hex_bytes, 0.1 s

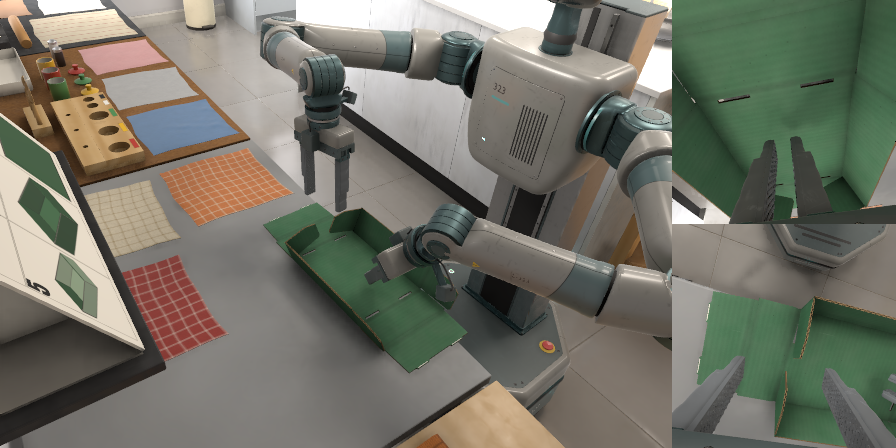R 4 654 885, 5 99 -10, 68 -11 -72, 86. L 111 723 725, -33 83 46, -82 -1 -57, 16. Base. Camera 1549, 3 64 77, 100 -4 0

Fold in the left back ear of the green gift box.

7DB80A8057CE7F37355D980680176880D84F7E7D36800800800
